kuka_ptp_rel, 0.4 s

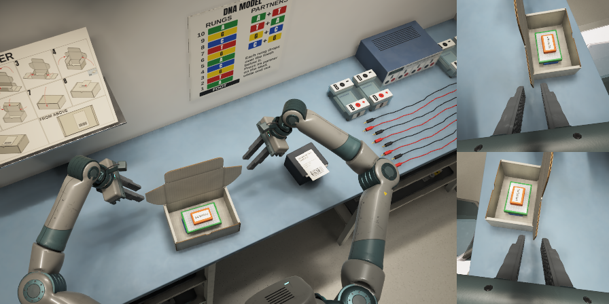R joints 89 41 -67 91 108 -89 -38, 647 -155 217, -1 50 -87, 100 2 0, 30. L joints 90 49 -69 90 111 -89 -44, 644 231 218, 1 -50 -87, -100 -1 0, 30. Torso joints 620. Base. Camera -128 261 1685, 48 -21 -85, -32 -94 5

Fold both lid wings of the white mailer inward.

R: PTP_REL {A1 0.23, A2 -1.89, A3 -0.11, A4 -4.39, A5 -0.54, A6 -0.81, A7 -2.45}
L: PTP_REL {A1 0.16, A2 -2.03, A3 -0.06, A4 -4.21, A5 -0.62, A6 -0.85, A7 -2.11}
SET_base({forward -17.6, left 0.0, turn_left 0.00})
